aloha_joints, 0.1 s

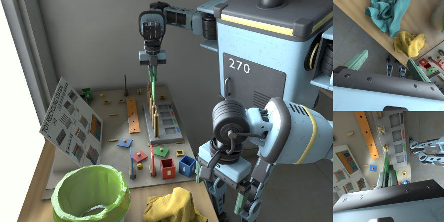R joints 91 90 -78 141 -90 89 -9, 273 -364 280, 0 1 -100, -86 51 0, 5. L joints 92 37 -74 86 80 -98 47, 535 227 269, 0 0 -100, 0 -100 0, 110. Torso joints 490. Base. Camera 908 465 771, -55 -64 -54, -76 65 1
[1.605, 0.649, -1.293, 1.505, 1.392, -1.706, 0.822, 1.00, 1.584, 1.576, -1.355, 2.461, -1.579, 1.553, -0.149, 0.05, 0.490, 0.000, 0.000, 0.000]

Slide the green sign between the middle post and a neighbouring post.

[1.605, 0.649, -1.293, 1.505, 1.392, -1.706, 0.822, 1.00, 1.580, 1.578, -1.359, 2.459, -1.585, 1.547, -0.153, 0.00, 0.490, 0.000, 0.000, 0.000]
